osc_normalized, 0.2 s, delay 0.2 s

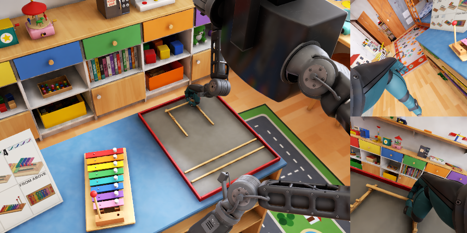R 29 -377 16, 30 -14 -94, -6 -99 13, 0, tips 18 36 105, 19 53 108, 7 44 63, -10 43 56. L 429 319 239, 0 0 -100, -100 0 0, 96, tips 15 12 123, 21 -106 124, 4 -106 125, -13 -107 122. Camera 716 664 1171, -36 -61 -71, -86 50 1

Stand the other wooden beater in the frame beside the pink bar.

[0.089, 0.066, 0.212, -0.080, 0.040, 0.091, 1.00, 0.000, 0.000, 0.000, 0.000, 0.000, 0.000, 0.000, 0.000, 0.000, 0.000, 0.000, 0.000, 0.000, 0.000, 0.000, 0.000, 0.000, 0.000, -1.00, 0.000, 0.000, 0.000, 0.000, 0.000, 0.000, 0.000, 0.000, 0.000, 0.000, 0.000, 0.000]
